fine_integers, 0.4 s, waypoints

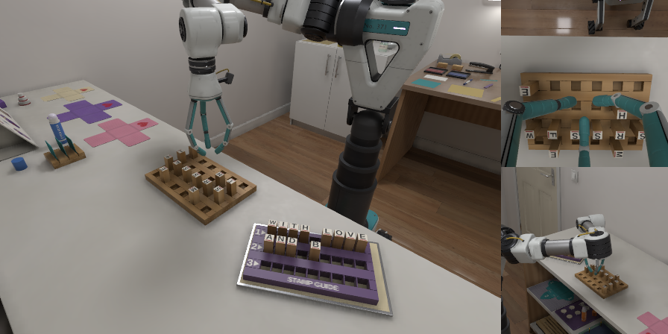R 495 -267 93, 1 0 -100, 57 82 1, 27, tips 0 -20 199, 18 10 200, -17 10 200. Base. Camera 950 220 477, -66 -51 -56, -61 79 0
49468,-26713,9328,9370,29921,105,2721,0,-1978,19925,1774,997,19978,-1742,961,19975,0,0,0

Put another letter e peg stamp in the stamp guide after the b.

47256,-35284,8566,2777,31307,21,2680,0,-1911,19945,1711,926,19960,-1751,923,19967,-7,10,-1
